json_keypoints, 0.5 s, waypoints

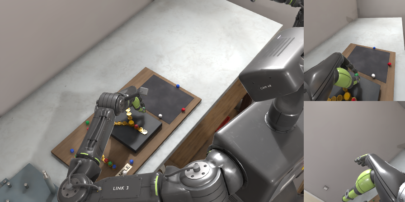R 368 -256 489, 30 95 6, 95 -30 7, 96, tips 15 -12 123, 21 106 124, 4 106 125, -13 107 122, -28 104 102. L 469 50 76, -24 -38 -89, -83 55 -1, 1, tips 16 -34 125, 16 -57 126, 6 -44 68, -10 -41 60, -21 -40 54. Camera -157 536 1093, 48 -41 -78, -65 -76 0
{"right": {"points": [332.7, -370.0, 481.0, 313.2, -238.2, 484.4, 423.5, -273.2, 492.9], "thumb": [14.9, -12.0, 123.1], "index": [21.1, 105.6, 124.2], "middle": [3.9, 106.3, 125.3], "ring": [-12.6, 106.7, 121.6], "little": [-28.2, 104.3, 102.2]}, "left": {"points": [498.4, 96.0, 183.4, 460.5, 56.3, 76.2, 478.3, 44.5, 76.4], "thumb": [15.5, -34.3, 124.9], "index": [15.8, -57.4, 126.3], "middle": [6.5, -43.7, 67.9], "ring": [-10.2, -40.7, 60.1], "little": [-21.3, -40.2, 54.4]}}

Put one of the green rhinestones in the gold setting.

{"right": {"points": [332.5, -369.5, 481.2, 313.0, -237.7, 484.5, 423.3, -272.7, 493.1]}, "left": {"points": [463.9, 159.6, 172.0, 422.0, 123.2, 65.1, 437.5, 110.6, 65.2], "thumb": [16.5, -43.2, 122.3], "index": [17.3, -49.0, 123.2], "middle": [6.5, -44.8, 65.9], "ring": [-10.2, -41.7, 58.1], "little": [-21.4, -41.3, 52.2]}}
